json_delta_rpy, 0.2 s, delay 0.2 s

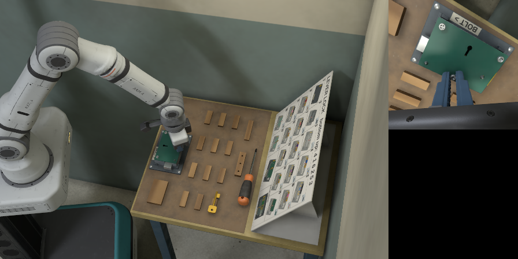R 529 31 49, -1 0 -100, -26 97 1, 8. Base. Camera 645 -918 1544, -4 56 -83, 100 -6 -8

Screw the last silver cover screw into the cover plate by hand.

{"arm": {"position": {"x": -0.1, "y": -0.3, "z": -0.3}, "rotation": {"roll": 0.0, "pitch": 0.0, "yaw": 6.7}, "grip": 0.21}}
